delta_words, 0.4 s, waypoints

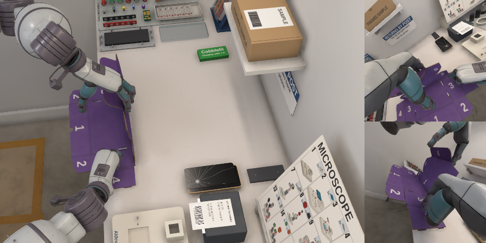R -207 1115 648, 11 89 45, 22 -46 86, 0, tips 30 54 100, 26 60 154, 8 55 93. L -217 945 749, -12 99 -2, -98 -12 -17, 104, tips 21 4 153, 30 -121 154, 6 -121 154. Base. Camera 1132, 0 81 59, 100 0 0

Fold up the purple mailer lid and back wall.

R down 10 near 1 tipnear 1t500501499i501493497m500500500 L left 71 down 21 near 12 tipnear 1 tipleft 3 close 2t500500500i500502500m500502499 B500500500
